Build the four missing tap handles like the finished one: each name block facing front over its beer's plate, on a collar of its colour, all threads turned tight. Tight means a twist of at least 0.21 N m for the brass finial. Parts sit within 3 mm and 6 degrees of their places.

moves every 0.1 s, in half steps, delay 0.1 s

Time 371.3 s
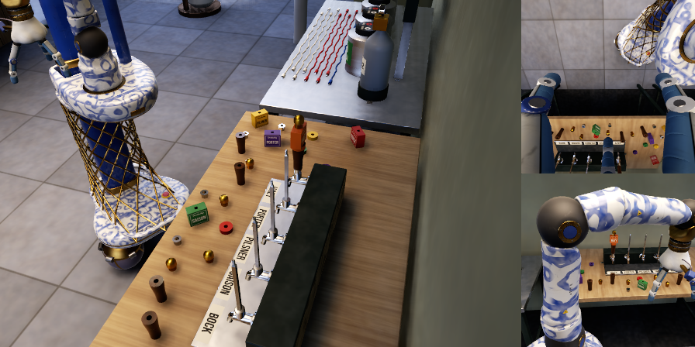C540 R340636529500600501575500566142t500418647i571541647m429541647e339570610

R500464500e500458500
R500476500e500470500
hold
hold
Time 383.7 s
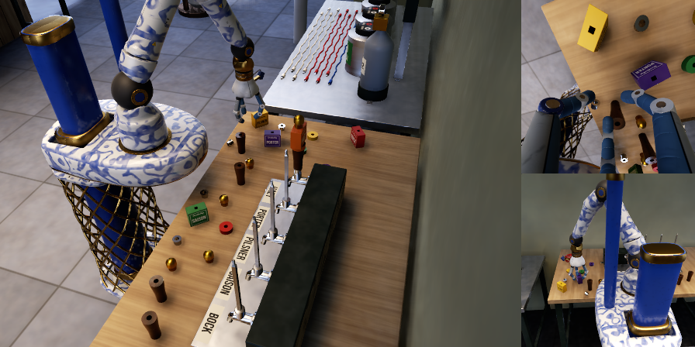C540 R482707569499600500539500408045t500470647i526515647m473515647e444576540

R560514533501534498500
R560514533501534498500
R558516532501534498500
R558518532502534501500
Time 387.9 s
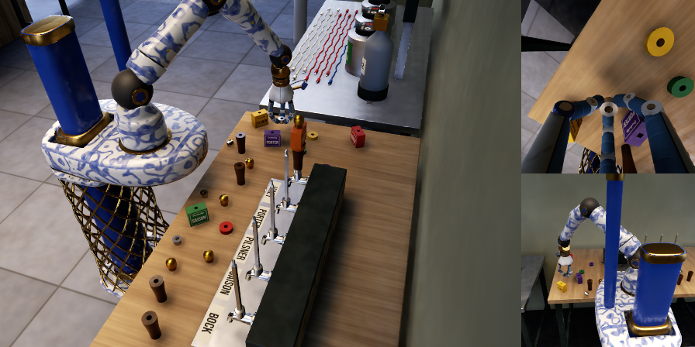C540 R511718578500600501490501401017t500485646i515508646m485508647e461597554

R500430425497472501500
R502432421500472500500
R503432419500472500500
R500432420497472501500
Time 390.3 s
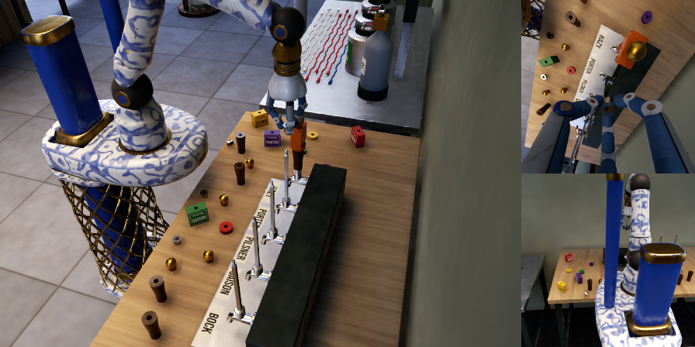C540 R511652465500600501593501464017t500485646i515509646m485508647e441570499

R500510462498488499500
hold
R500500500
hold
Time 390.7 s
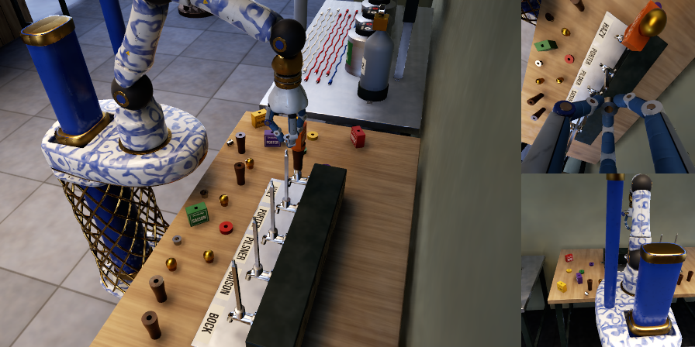C540 R512653460500600500595500469017t500485646i515509646m485508647e442571497

R500500500
hold
hold
R494514504
R490528506t500506497i493496497m510494495
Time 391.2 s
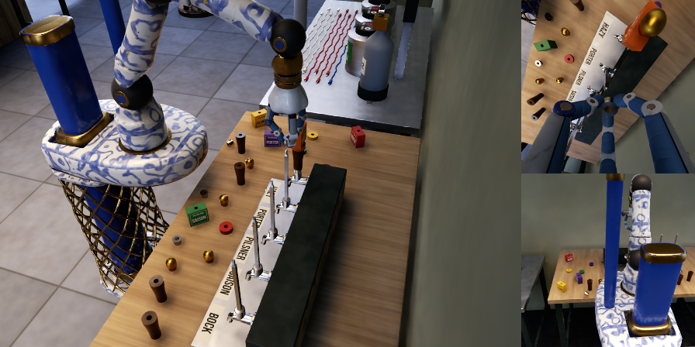C540 R511654460500600500595500469017t500485646i515509646m485508647e442571497

R493530506i494497497m509494495
R496528503t500505498i494497498m508495496
R498528499i495498498
R500526500t500504498i496498498m506496497
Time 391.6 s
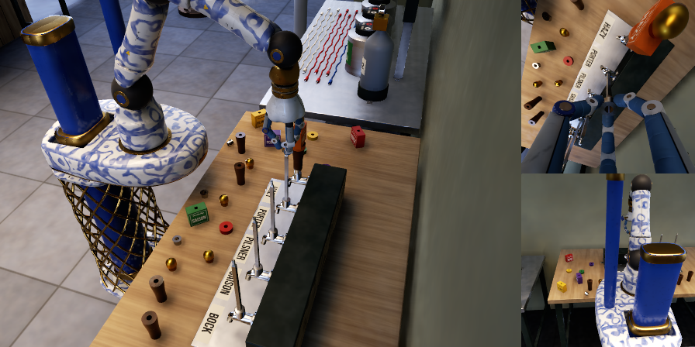C540 R510660461500600500595500469018t500484646i516509646m485508647e442571497

R500524500499500497500t500501499i498499499m502499499
R500522500498500495500t500499500i500500499m499500500
R497522501495500487500t500499500i501501500m499501500
R497524501492500479500
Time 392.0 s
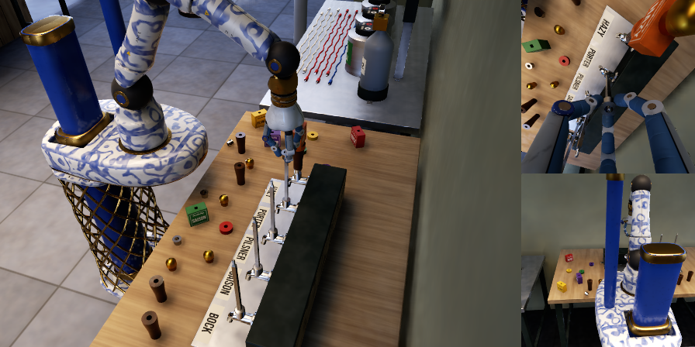C540 R510666461503600499595497469020t500483647i516509646m484509647e443571497

R495528502491500472500
R496532500489500466500
R496532500489500466500
R495532502489500466500
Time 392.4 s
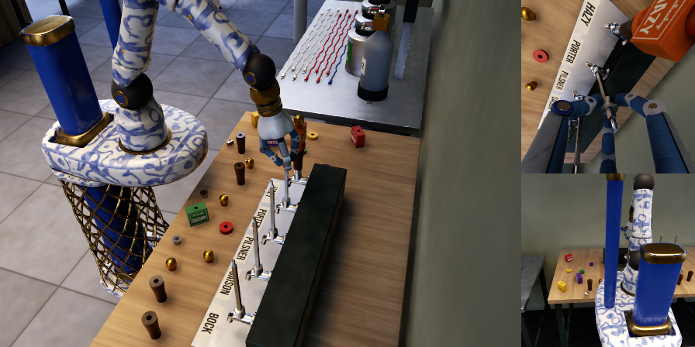C540 R510674461528596491591471470022t500483647i517510646m483510647e434567499

R495534502489500466500m501499500
R496536500488500468500i499499500
R496544498490502473500m501499499
R495552496491502481500
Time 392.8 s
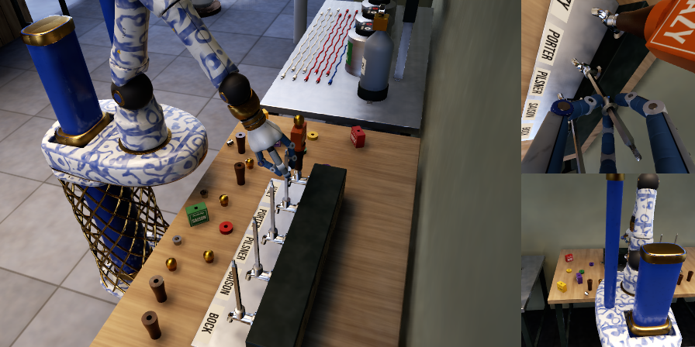C540 R509681462547587485582450473022t500482647i518510647m483510647e430566497

R497554496496500489500
R501558498t500501499i498499499m501499499
R503556499
R503550499501500498500i497498498m500500501
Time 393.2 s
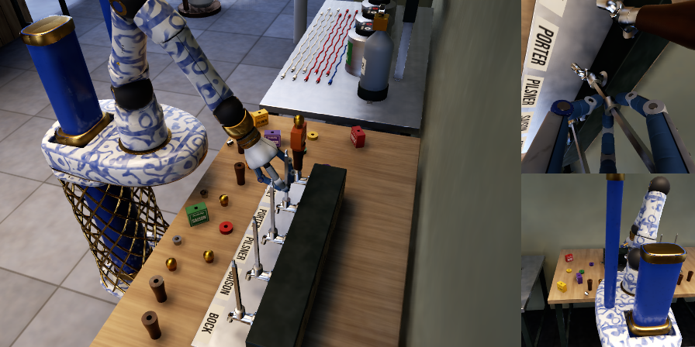C540 R509694461553583482579444474022t500483646i519510647m484509646e431572480

R502538501t500501500m500500501
R500526500t500497500i500500498m497502500
R500512500t500489501i506504499m492505500
Rt500488500i507505499
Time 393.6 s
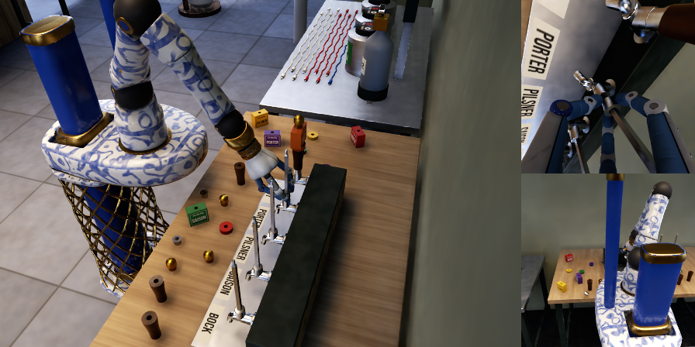C540 R509701461554583482578444474024t500481646i519510646m483509647e435578471

R500500500t500492500i507505500
Rt500498500i503502501
Rt500501500i500500501
hold
hold
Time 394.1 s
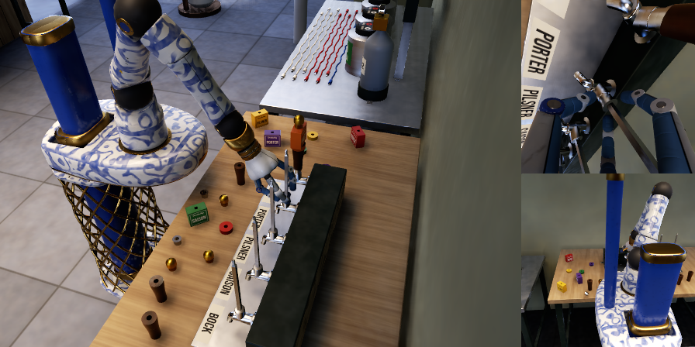C540 R509701461554583482578444474040t500472647i525514646m476514647e435578471

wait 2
R497498501t500497500i502501500m498502499
R482488505501500503500t500493500i506503500m494504499
R464476512501500507500t500493500
R441466521506500516500
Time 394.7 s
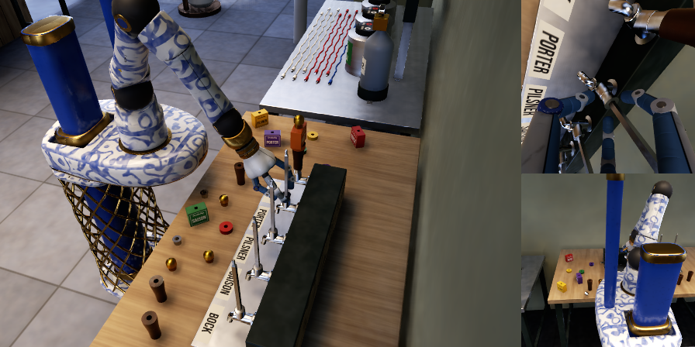C540 R506699462552583483579445474047t500468647i527516646m473516646e434577472

R429464524508500526500
R438472524509498528500i501501500
R454478523510500527500
R459484527510500527500
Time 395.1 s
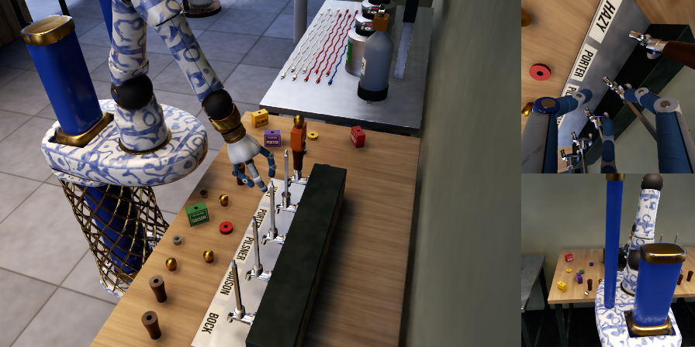C540 R493693467537592488588461472054t500465647i530517646m470518646e429567492

R456490548512500532500
R460498567510500531500
R476508588506500525500
R490516601505498518500
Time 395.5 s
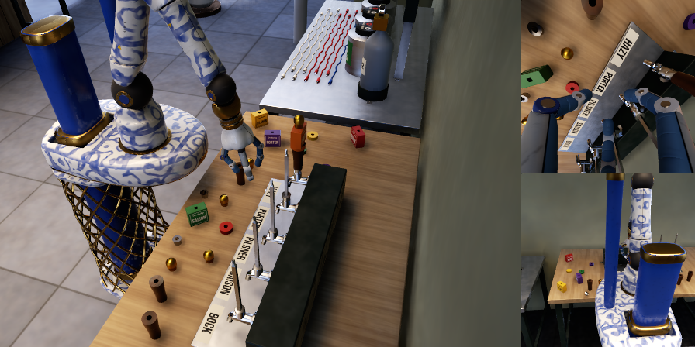C540 R483691479518598495593482469054t500465647i530518646m470518646e429565506

R495518608504498515500
R497516609506498511500
R494516608505498509500
R490518606505500509500
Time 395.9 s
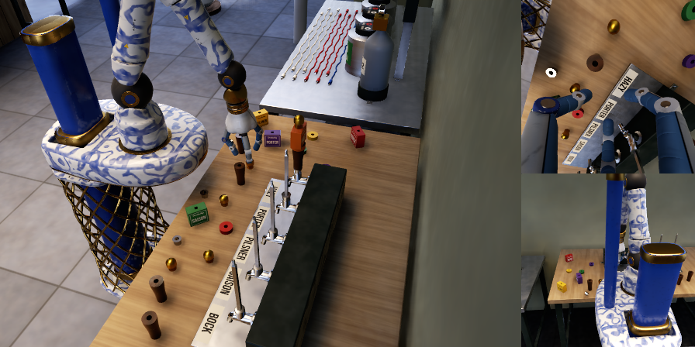C540 R482695503508600497595492470054t500465647i530518646m470518646e431565513

R489518608505500509500
R487516607504498506500
R483516607505498504500
R479516605505498504500
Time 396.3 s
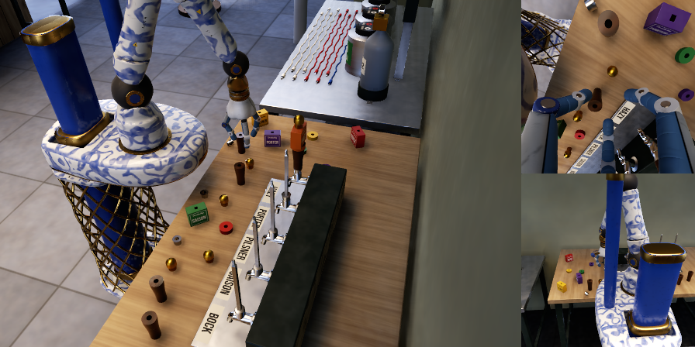C540 R479699526502600498596498471054t500465647i530518646m470518646e435567521

R476518602
R478516594504500502500
R481510573
R488506545e505504513
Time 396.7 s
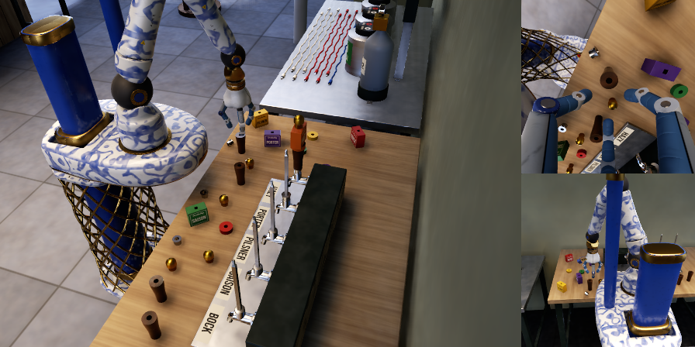C540 R474703547500600499596500471054t500465647i530518646m470518646e436569531

R495502520e506502501
R500500504e502500496
hold
hold
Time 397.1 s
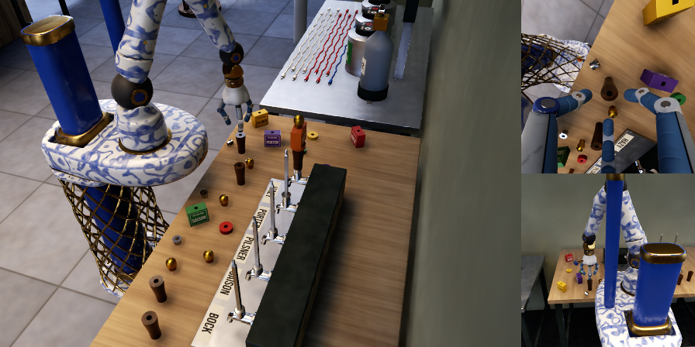C540 R473703551500600500596500471054t500465647i530518646m470518646e437570533

hold
R504518497t500503500i497498500m502498500
R506538496t500503499i496498499m503498499
R505548498t500502500i499499500m501499500
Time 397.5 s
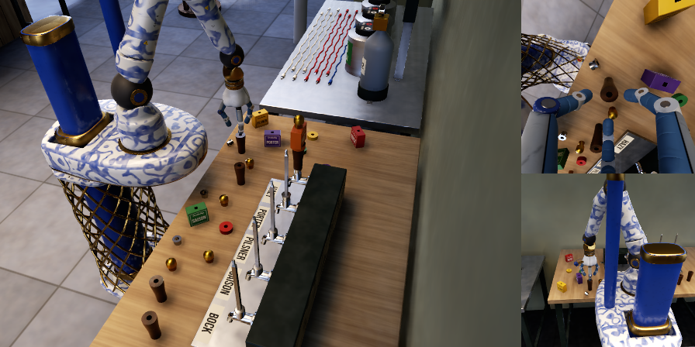C540 R473706551500600500596500471052t500466646i529517646m471517646e438571534

R501548498t500502500i498499500m502499500
R498540499t500504499i495497499m504498499
R500526500t500501500i499500500m500500501
R500512500t500499501i501500501m500500501
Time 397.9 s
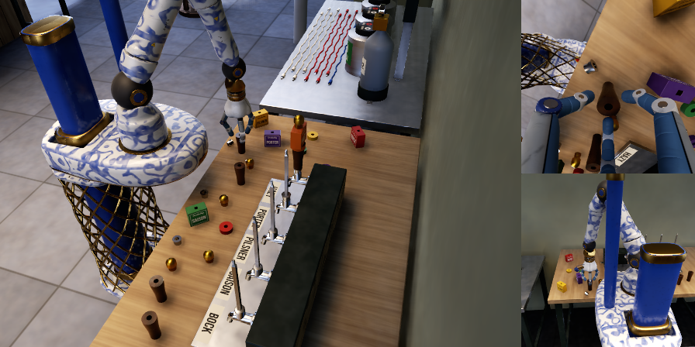C540 R474716551500600500596500471044t500470646i526515646m474515646e447576538

Rt500498501
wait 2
Rt500505500i495497500m505497500
hold
Rt500505500i494497500
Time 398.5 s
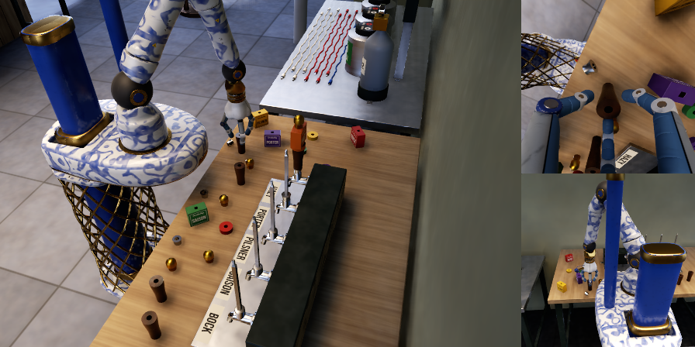C540 R474717551500600500596500471046t500469647i527515647m473515647e448577538

Rt500505500i495497500m505497500
Rt500505500i495497500m505497500
Rt500505500i495497500
Rt500505500i497499500
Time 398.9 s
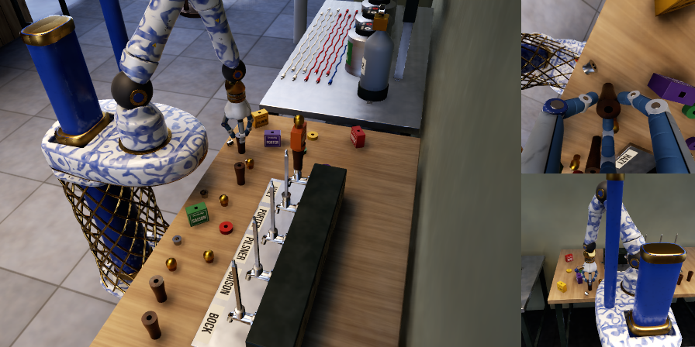C540 R474717551500600500596500471032t500476647i521512647m479512647e448577538

Rt500503499i495497498m504498498
Rt500506497i491495495m509495496
Rt500508496i487492493m513493494
R501488498i488493494
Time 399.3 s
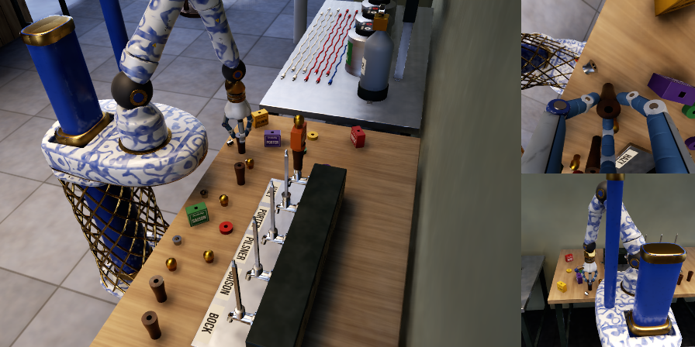C540 R474717551500600500596500471029t500477647i519511647m480511647e448577538

R501466498
R506446483500496500500
R518434458499492502500
R526430435499490502500
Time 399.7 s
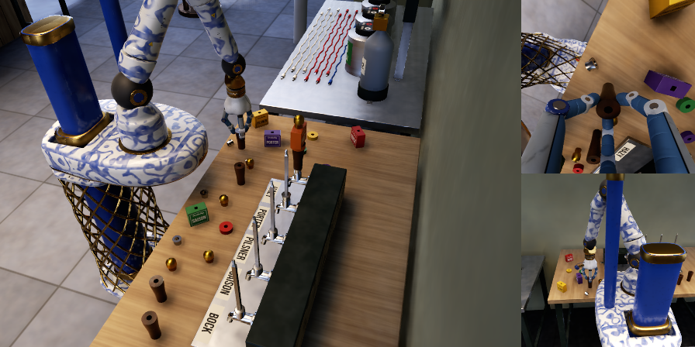C540 R475708548500600500596500474028t500478646i519511647m481511647e441571531

R530432426498488499500
R531432424498488499500
R531434424500488500500
R532436422500488500500
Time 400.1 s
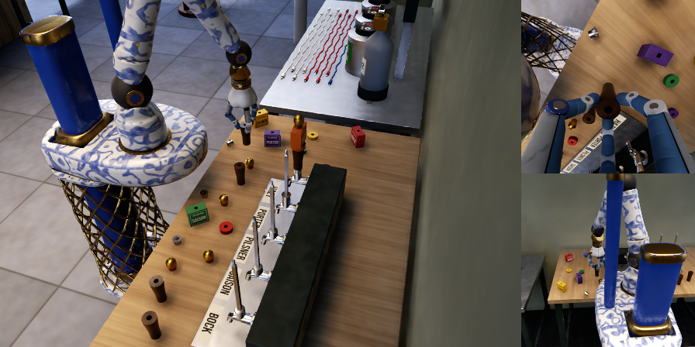C540 R481694534500600500598500481028t500478646i519511647m481511647e433566522

R532434422497488501500
R532434422497488501500
R531436424498488499500
R531436424498488499500
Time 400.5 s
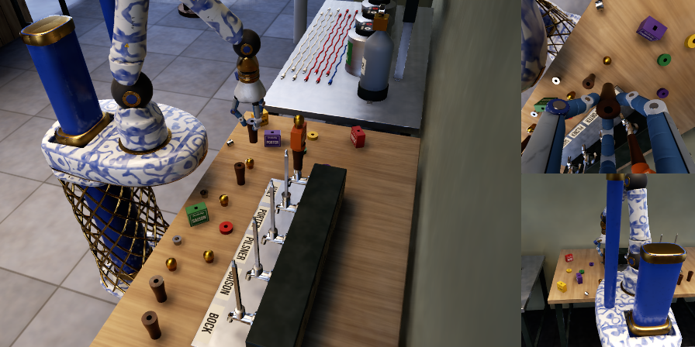C540 R488680517500600501600500490028t500478646i519511647m481511647e426564515

R531434424497488501500
R531436424497488501500
R531436424498488499500
R531436424498488499500
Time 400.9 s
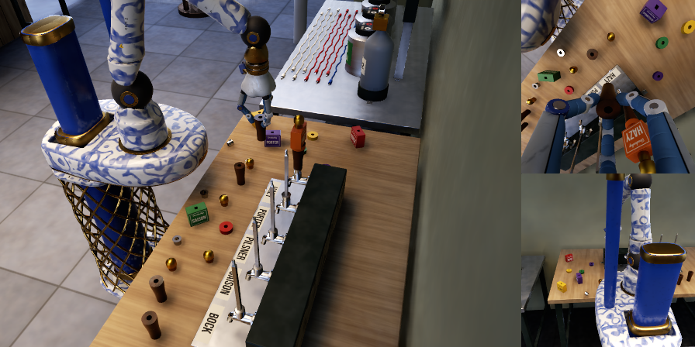C540 R494665500500600500600500500028t500478646i519511647m481511647e424563512

R531436424499488502500
R532438422500488500500i489493495m512495495
R533442420498488499500
R532446418498488499500
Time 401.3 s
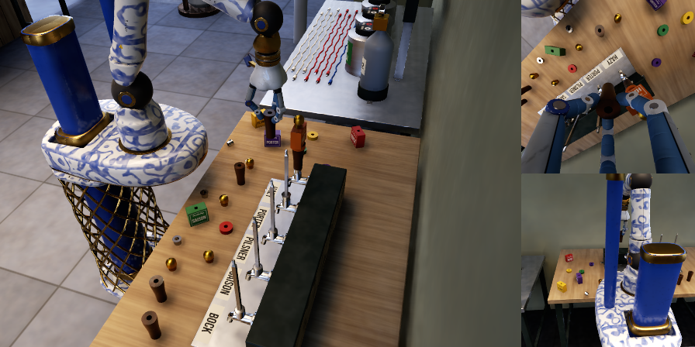C540 R502651483500600501600500509028t500478646i519511647m481511647e428564509

R534454419498488499500
R530466426498490499500
R525480443498492499500
R516490466
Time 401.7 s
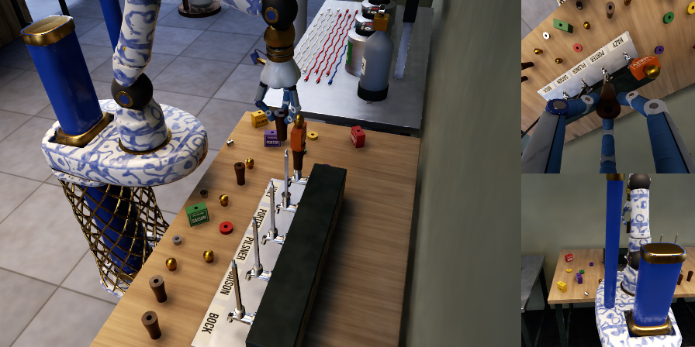C540 R508641466500600500598500518028t500478646i519510647m481511647e437568504

R507496486
R500500496500500500500
R500500500
hold
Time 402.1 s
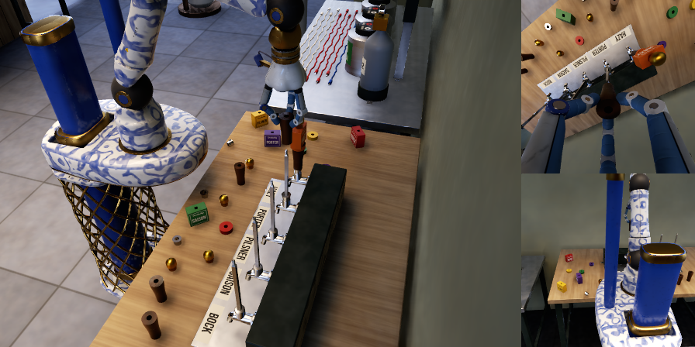C540 R510639461500600500598500520028t500478646i519510647m481511647e440569501

hold
hold
R497514501
R497530501
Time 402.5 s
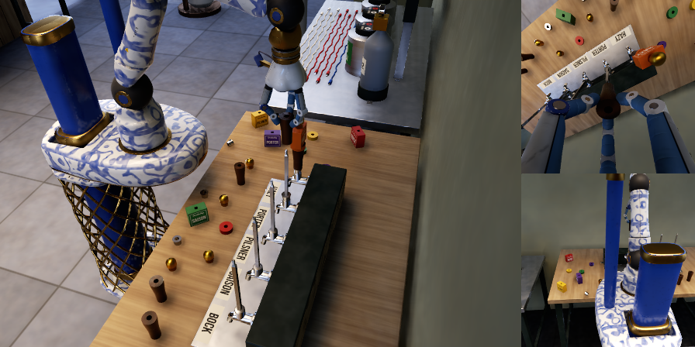C540 R511639461500600500598500520028t500478646i519510647m481511647e440569502

R500532500
R500528500
R500526500
R500526500
